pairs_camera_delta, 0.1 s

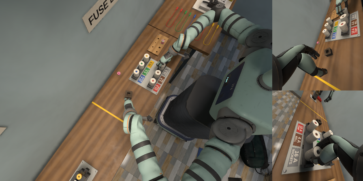R 179 -170 880, -1 30 96, -90 41 -13, 28, tips 12 18 104, 18 59 105, 3 59 105. L -34 93 712, -2 30 96, 33 90 -27, 46, tips 13 -10 104, 18 -69 105, 4 -69 105. Base. Camera 860, 2 -30 -95

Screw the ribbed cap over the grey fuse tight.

R: position x=-1 y=+0 z=+0 rotation rx=-0.3 ry=+7.8 rz=+26.4 grip=-15 thumb thumb_x=+3 thumb_y=+24 thumb_z=-7 index index_x=-1 index_y=-16 index_z=-4 middle middle_x=+1 middle_y=-10 middle_z=-3 | L: position x=+0 y=+0 z=+0 thumb thumb_x=+0 thumb_y=+0 thumb_z=+0 index index_x=+0 index_y=+0 index_z=+0 middle middle_x=+0 middle_y=-1 middle_z=+0 | base forward=+0 left=+0 turn_left=+0.0
